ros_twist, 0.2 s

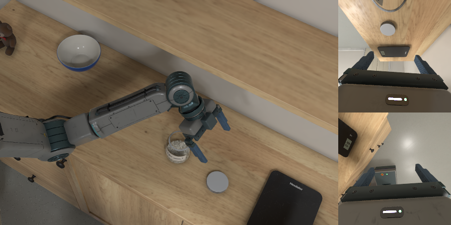R 725 -239 1084, 0 0 -100, 0 -100 0, 110. L 665 270 1022, 42 -45 -79, 77 64 6, 110. Camera 350 -170 2036, 18 48 -86, 96 -26 6

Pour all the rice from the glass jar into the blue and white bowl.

right_twist: {linear: {x: 0.000, y: 0.000, z: 0.000}, angular: {x: 0.00, y: 0.00, z: 0.00}}
right_gripper: {position: 0.110}
left_twist: {linear: {x: -0.064, y: 0.012, z: -0.030}, angular: {x: 0.61, y: -0.13, z: -0.33}}
left_gripper: {position: 0.110}
